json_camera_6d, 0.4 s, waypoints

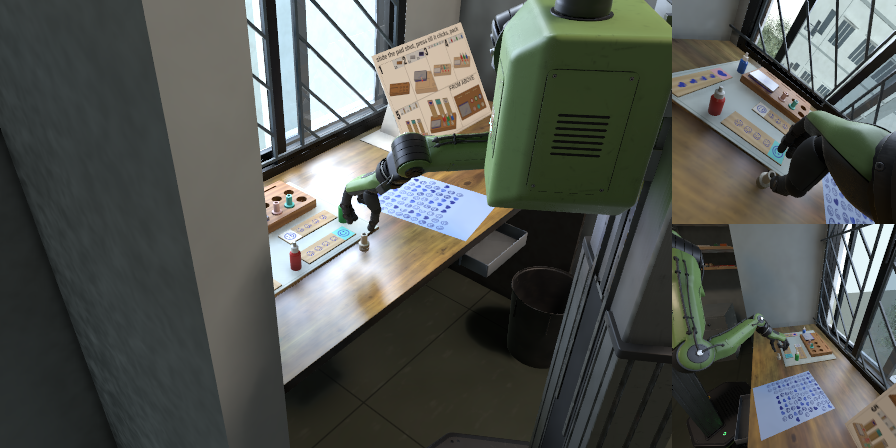R 55 -6 1298, 1 81 58, -76 -38 54, 36, tips 15 21 124, 23 73 126, 6 72 125, -10 40 66. Base. Camera 1552, -2 -82 -57
{"arm": {"position": [0.055, -0.006, 1.298], "rotation": [-0.655, 0.443, -0.613, -0.756, -0.376, 0.536], "gripper": 0.036, "thumb": [0.015, 0.021, 0.124], "index": [0.023, 0.073, 0.126], "middle": [0.006, 0.072, 0.125], "ring": [-0.010, 0.040, 0.066]}, "base": [0.000, 0.000, 0.000]}

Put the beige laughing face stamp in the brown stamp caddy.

{"arm": {"position": [0.062, 0.004, 1.298], "rotation": [-0.656, 0.441, -0.613, -0.754, -0.369, 0.543], "gripper": 0.036, "thumb": [0.015, 0.021, 0.124], "index": [0.023, 0.073, 0.126], "middle": [0.006, 0.072, 0.125], "ring": [-0.010, 0.040, 0.066]}, "base": [0.000, 0.000, 0.000]}
